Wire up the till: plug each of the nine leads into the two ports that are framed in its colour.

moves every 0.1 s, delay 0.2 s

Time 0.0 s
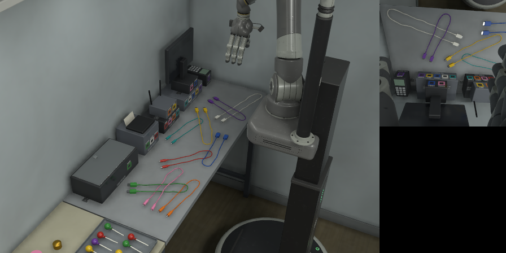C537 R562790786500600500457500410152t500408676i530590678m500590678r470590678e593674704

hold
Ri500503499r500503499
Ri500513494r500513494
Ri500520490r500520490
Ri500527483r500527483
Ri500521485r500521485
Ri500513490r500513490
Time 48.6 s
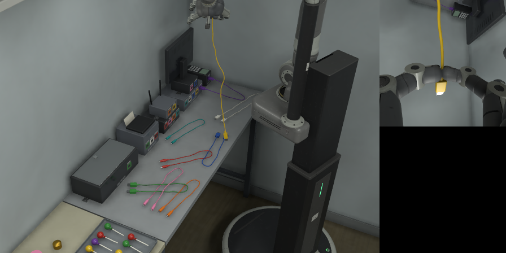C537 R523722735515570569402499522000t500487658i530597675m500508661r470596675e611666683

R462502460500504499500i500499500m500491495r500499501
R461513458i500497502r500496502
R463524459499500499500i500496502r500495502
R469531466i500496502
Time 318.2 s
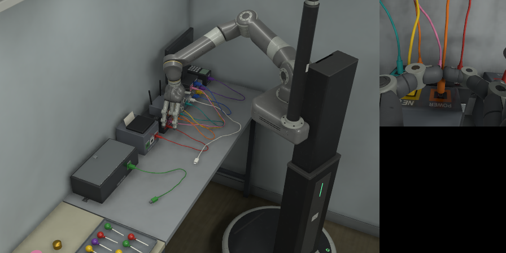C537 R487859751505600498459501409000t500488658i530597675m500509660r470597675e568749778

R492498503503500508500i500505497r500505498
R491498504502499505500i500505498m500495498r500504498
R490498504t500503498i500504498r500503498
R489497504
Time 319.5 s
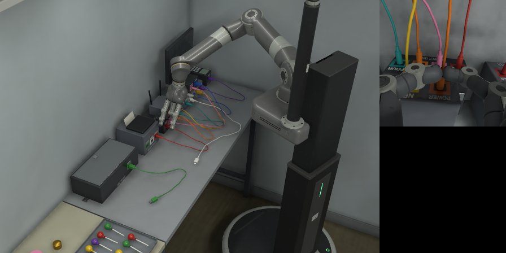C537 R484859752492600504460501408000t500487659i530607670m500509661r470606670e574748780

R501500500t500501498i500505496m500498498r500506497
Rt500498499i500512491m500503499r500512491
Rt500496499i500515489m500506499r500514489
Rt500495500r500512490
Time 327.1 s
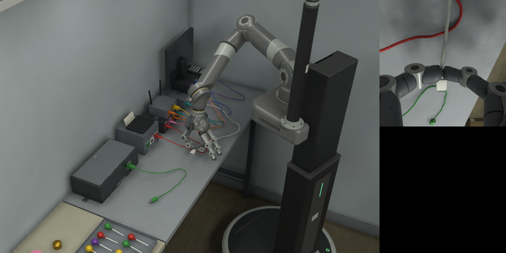C537 R508870698494597476586493450000t500487657i530608669m500509660r470608670e570755779

R477494504498533503500e504516502
R476498504499533502500i500499501r500500501e497519500
R476499505500534502500i500502499r500501500
R476501504501534501500i500502499r500502499
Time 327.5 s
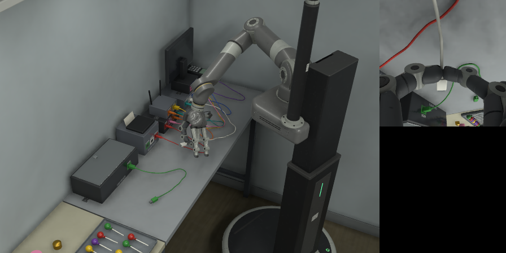C537 R498864700475594477554493416000t500487658i530604672m500509661r470604671e578762783

R476502504501534501500i500502499e478516490
R476505504501533499500i500502499r500502499e473518486
R476509504500532497500e469515483
R478514503500529496500r500501499e470514482
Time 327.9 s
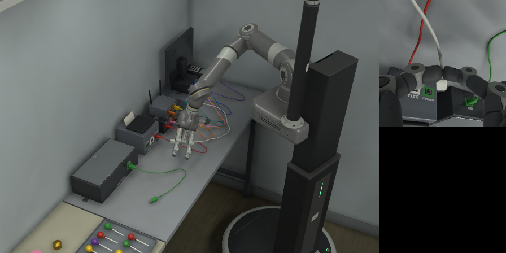C537 R487864703466594492505494400000t500487658i530606671m500509661r470606671e571769780

R481516503500524495500e475516483
R487514502499517495500e482512487
R492511501498510496500e489509491
R496506501499504498500
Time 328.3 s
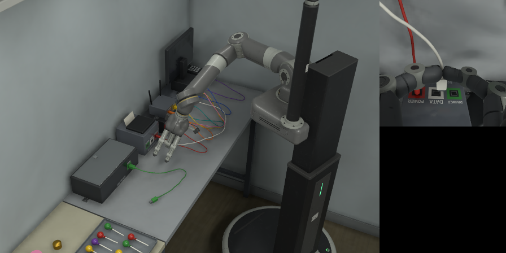C537 R478870705472596506462495408000t500487658i530607670m500509661r470607670e559776773

hold
R501500499i500498501m500495497r500498501
Rt500502499i500499500m500496498
R500500500r500499500
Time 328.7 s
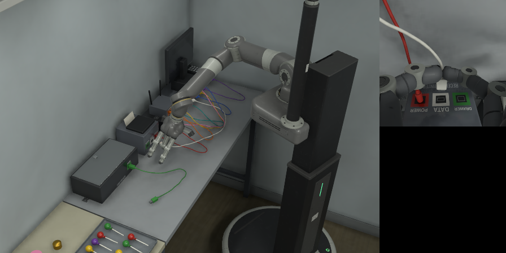C537 R476873705476597507453495412000t500487658i530607670m500509661r470607669e556778771

R498500502501500500500i500501499r500501500
R496500503
R493500504502500499500
R490499505502499499500i500501500
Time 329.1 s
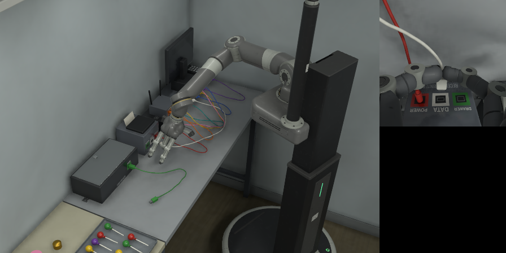C537 R476873705476597508453495412000t500487658i530606670m500509661r470606670e556778771

R490499506502499499500
R490500506502499499500
R492500505502499499500
R494500503e496500497
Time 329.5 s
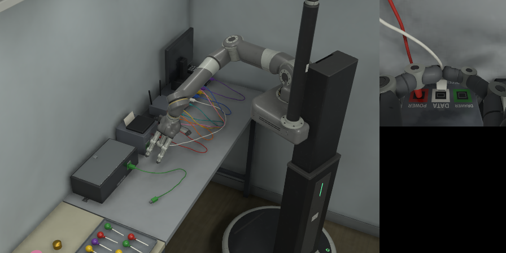C537 R472873708477597510454498411000t500487658i530608670m500509661r470607670e553776769

R498500501501500499500e498503498
Re499501499
R500500500
hold
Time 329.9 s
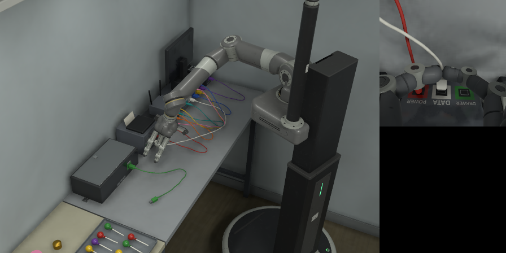C537 R469873709479597512455501411000t500487658i530607670m500509661r470607670e551776767

hold
R499500500
hold
R498500501
R497500502
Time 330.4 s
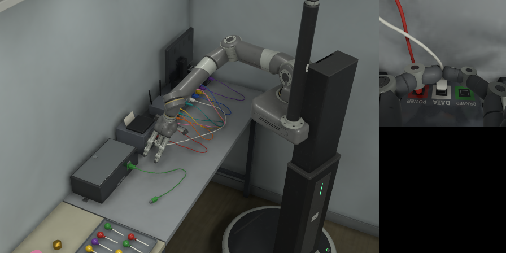C537 R469873709479597512455501411000t500487658i530607670m500509661r470607670e551776767

R496500502499499500500
R496500502
R497500502
R497499501
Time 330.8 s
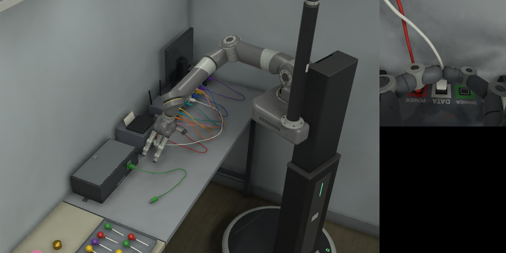C537 R468873710479597511455501410000t500487658i530607670m500509661r470607670e551776767

Ri500499501m500495497r500499500
Rt500503499i500497502m500494497r500497501
Rt500503498r500496502
Rt500504498i500497502m500493496r500494503
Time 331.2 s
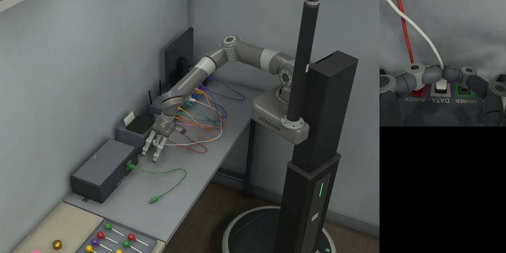C537 R467873710479597511456500410000t500487658i530607670m500509661r470607670e550776767

Ri500496502m500492496r500494503
R498500502501500498500m500493496r500494503
R497500501501499496500i500497501m500494496
R495500501501498496500t500503498i500497501m500495497r500499501
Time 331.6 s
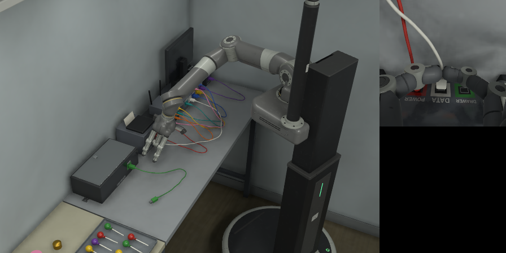C537 R467873710479597511456500410000t500487658i530604672m500509661r470601673e550776767

R494500501500498496500r500501500
R494499503498498496500i500501499r500503499
R493497504496498497500i500503498r500504498
R491497505496498499500t500503499i500504498m500496498r500504498
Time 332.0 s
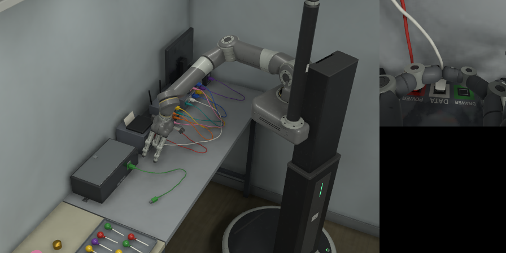C537 R467873710485598511458504409000t500487658i530599674m500509660r470598675e547774764

R490498506i500504498r500504497
R489498506i500504498r500504498
R489499505
R492500504i500502499r500502499
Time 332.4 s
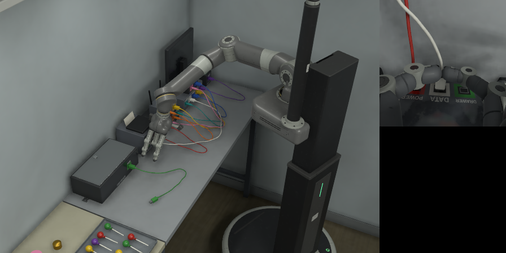C537 R466873711488599506460501409000t500486658i530603672m500508660r470603672e548775765

R492499504i500502499r500501499
hold
Rr500502499
hold
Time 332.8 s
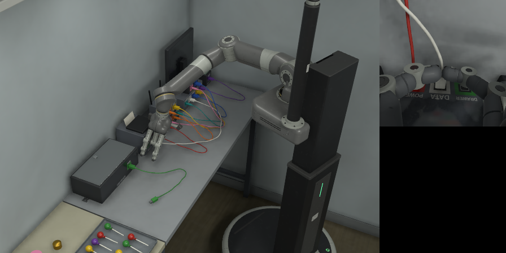C537 R465872711488599506459501409000t500486658i530606670m500509661r470606670e548775765

R491500504
Re500505499
R494500502
R497501501
R499501500
R500500499i500501499
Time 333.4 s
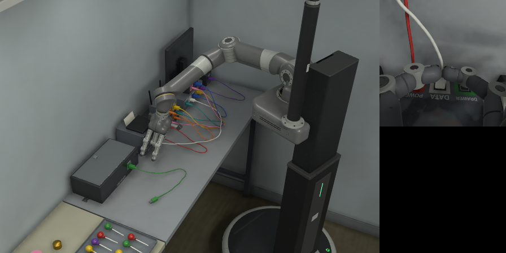C537 R465872711487599506459501409000t500486658i530607670m500509661r470608670e548776765

R500500499t500501498i500506496m500499498r500504497
Rt500498499i500513491m500503499r500512492
Rt500496500i500516488m500506500r500515488
Rm500507501r500512490
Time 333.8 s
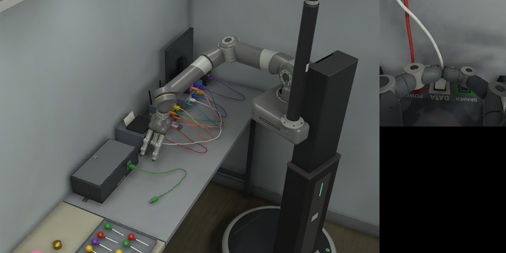C537 R465873711487599507460501409000t500486658i530608669m500509660r470609669e548776765

Rt500497500r500505496
Ri500503498m500502500r500503497
Rr500504496
hold
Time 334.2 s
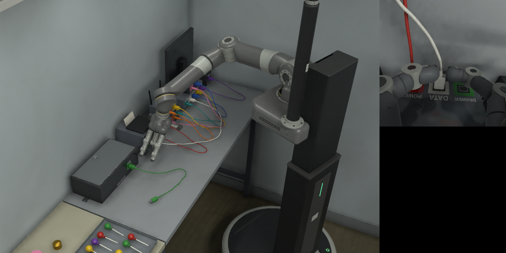C537 R465873711487599506460501408009t500483658i530623658m500515660r470621661e548776765

hold
Rt500501500
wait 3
R501497500
R502493499t500496500m500504500
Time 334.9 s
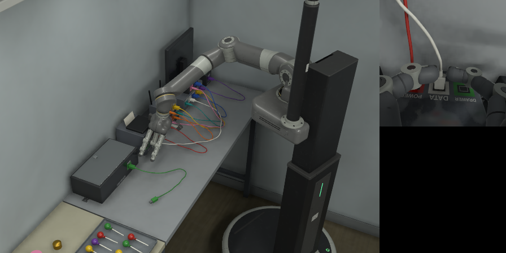C537 R465873711487599507460501408010t500483658i530625657m500515660r470625657e548776765

R504488496500499500500t500493500m500507500
R507484490499497500500t500493500
R507484477499492500500
R507487464499486500500e490493492
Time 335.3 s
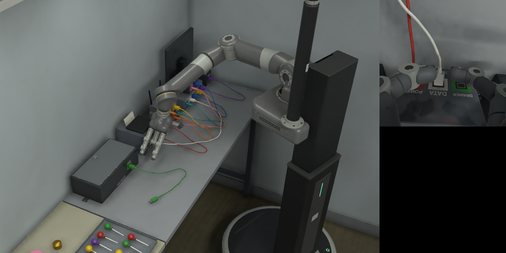C537 R466869709487599506461501408018t500479658i530625657m500520660r470625657e548773765

R505493451499480500500e484500485
R503497443498476500500e479503479
R502499439498474500500e476501475
R502500438498474500500e476502473
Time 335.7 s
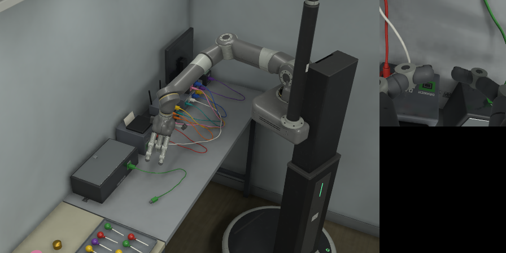C537 R469864692486599501484499401024t500475657i530625657m500522660r470625657e545771762

R501500439498475500500e476503470
R502500439498475499500e475503465
R502500439498474499500e477504464
R501501439497474499500e479504463
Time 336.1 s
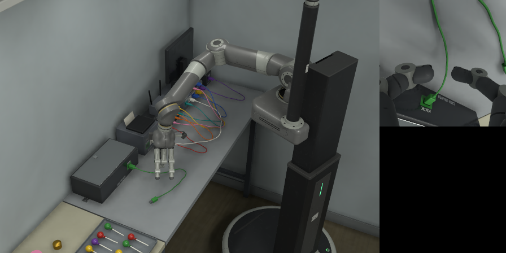C537 R469864664487599493524497403024t500475657i530625657m500522660r470625657e534771750

R501505444497477499500e482506464
R501508452498480500500e485507466
R501508466499486500500e490507474
R501507479499491500500
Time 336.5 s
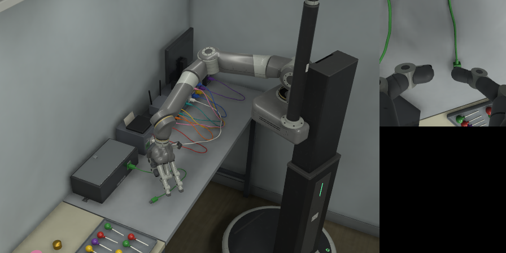C537 R470866639493599487557493418024t500475657i530625657m500522660r470625657e523773733

R500504491
hold
hold
R501500500
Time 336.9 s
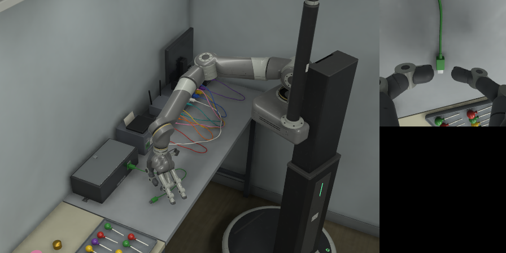C537 R470868631495599486567493426024t500475657i530625657m500522660r470625657e520775724

hold
hold
R500499501
R501499502
hold
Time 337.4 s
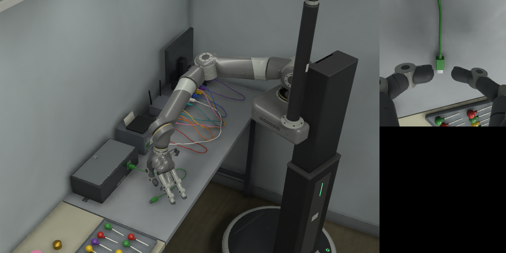C537 R470868631495599485566492426024t500475657i530625657m500522660r470625657e520775724

hold
hold
R499506500500499500500t500506501m500495500
R499512499500498500500
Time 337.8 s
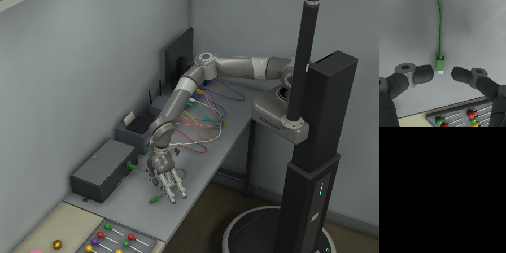C537 R470868631495599485566492426024t500475657i530625657m500522660r470625657e520775725

R500518499500498501500t500505500m500495500
R500522499501497501500t500501499i500499501m500498499r500499501e500512495
R500521500t500502498i500497503m500495497r500495505e501514496
R499518500t500499500i500499500m500499500r500500501
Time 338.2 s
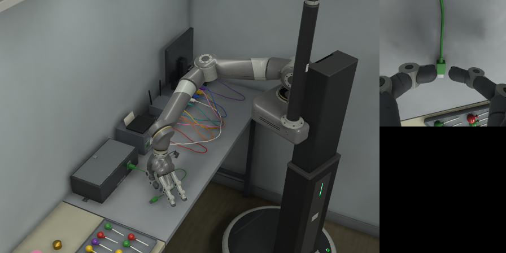C537 R470873631495599485568493427014t500480658i530625657m500518660r470625657e520777724

R500513500t500500499i500499501m500497499r500498501
R501510500t500499500i500502498m500500501r500502498
R500507500t500502499i500499501m500497499r500501499
R500504500t500501501i500500499m500502501r500505496
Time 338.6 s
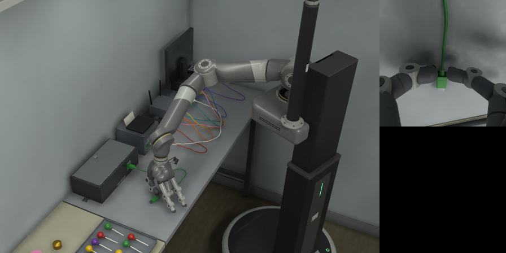C537 R470881631495599486569493428011t500481657i530623658m500515659r470622659e520782722

R500502500i500503497m500502501r500505496
Rt500503501i500504496m500497501r500503497
Rt500504501r500501499
R501501499t500504501m500495500
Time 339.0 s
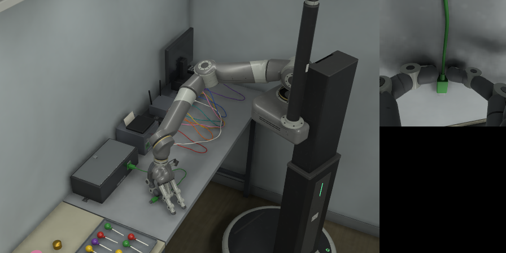C537 R470883631495599486569494428010t500482657i530620661m500515660r470624658e520783721

Rt500504501m500495500
Rt500503501m500495500
Rt500500501m500498500
Rt500501499i500504496m500497498r500501499
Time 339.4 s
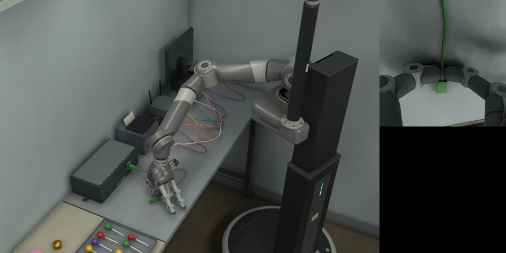C537 R470883631494599486569494428001t500486657i530620661m500510660r470623659e520783721

Rt500502499i500501499m500494497r500498501
R501500500i500499501r500496503
R501496501i500498501r500496503
R500491501i500498501r500499501
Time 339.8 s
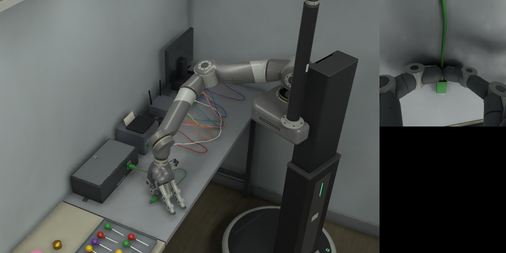C537 R470883631494599486569494428000t500487657i530618663m500509660r470619662e520783721

R500487500i500497502r500500499
R500487500i500493505m500496498r500501499e500495503
R500492500i500493505
Rr500495503
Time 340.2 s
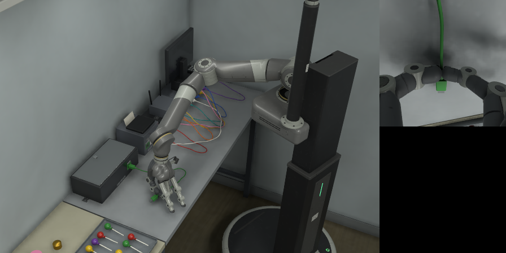C537 R470879631494599486569494428000t500487658i530615665m500508660r470614666e520781722

Rr500495503
Ri500498501r500496503
Rr500497502
hold
R500497502499501501500
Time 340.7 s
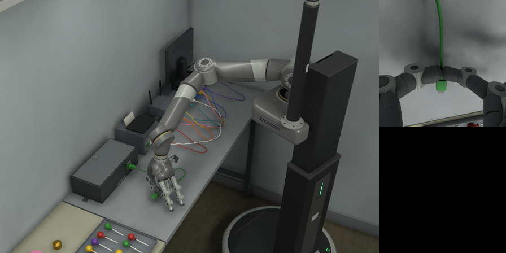C537 R470878631495599486569494428000t500487658i530608670m500508660r470610668e520780722

R501491505497503503500
R501483513495507505500
R502476522494512507500e517495541
R502474531494518509500e523496548
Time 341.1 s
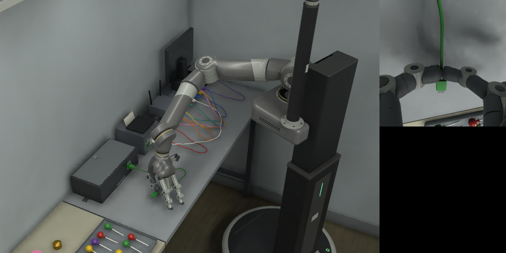C537 R470875632491598483567493426000t500487658i530607670m500508660r470607670e521780725

R503477541495523509500i500499501m500495497r500499500e527498548
R503484548497527507500t500503498i500497502r500497502e527499542
R502492552499530505500i500496502r500497502e525498535
R502498554500532503500i500498501r500498501e522498528
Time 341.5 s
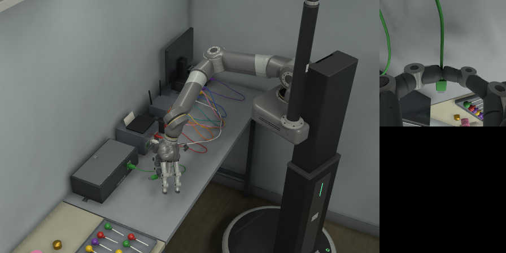C537 R470865648473594481543494410000t500487658i530607670m500508660r470606670e531778745

R502500556501533501500r500500499e519499522
R502503556502532500500i500502499r500502499e516497518
R501508554502531498500i500502498e510486513
R500514548501527495500i500502498r500502499
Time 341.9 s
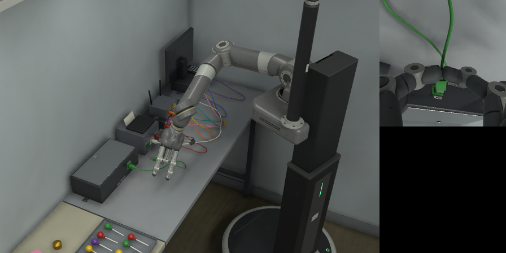C537 R471863672463593497496495400000t500487658i530605672m500508660r470604671e541778758

R499518541500523493500i500502499
R500518530499517493500r500501499
R500514519499510495500
R500509509499505497500
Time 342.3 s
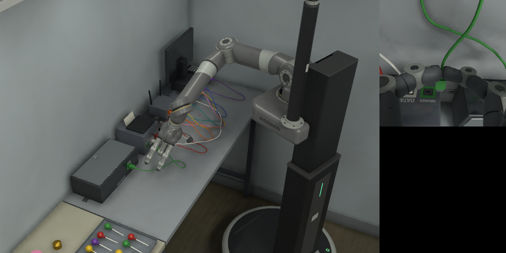C537 R472870692472595509458497409000t500487658i530607670m500508660r470607670e546776763

R500504503t500503499i500498501r500498501
Rt500502499m500496498r500499501
Ri500499500
Ri500501499
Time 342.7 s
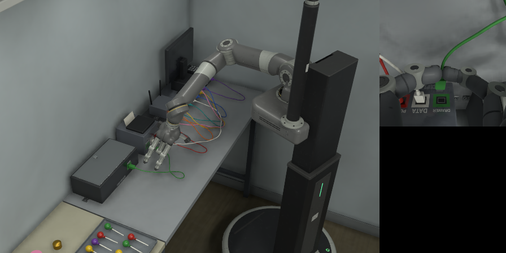C537 R472873696476597510452497412000t500487658i530606670m500508660r470606670e547778763

hold
Rr500501499
R500500499
hold
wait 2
